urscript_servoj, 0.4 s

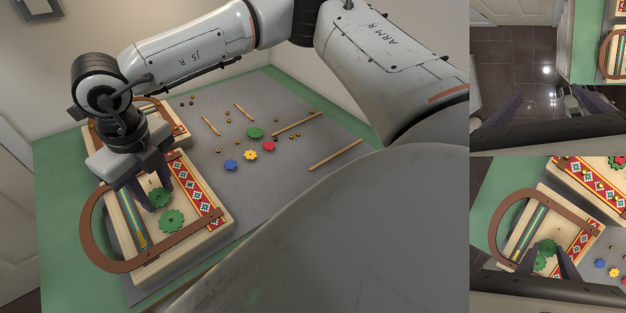R joints 101 29 -104 106 -84 80 -121, 426 -99 83, 1 -2 -100, 27 -96 2, 46. L joints 145 60 -126 113 118 -93 45, 380 300 247, 0 0 -100, 0 -100 0, 128. Torso joints 372. Base. Head -41 48. Camera 129 -52 489, 50 -44 -75, -66 -75 0
servoj([1.7664, 0.5054, -1.8192, 1.8423, -1.4580, 1.3920, -2.1118]) # right
rq_move(163) # right
servoj([2.5253, 1.0409, -2.1946, 1.9673, 2.0620, -1.6275, 0.7934]) # left
rq_move(0) # left
set_torso([0.372])
set_base([0.000, 0.000, 0.0000])
set_head([-0.7238, 0.8417])

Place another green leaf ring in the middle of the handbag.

servoj([1.7463, 0.5032, -1.8304, 1.8412, -1.4801, 1.3751, -2.1074]) # right
rq_move(182) # right
set_base([0.000, 0.000, -0.0004])
set_head([-0.7224, 0.8409])
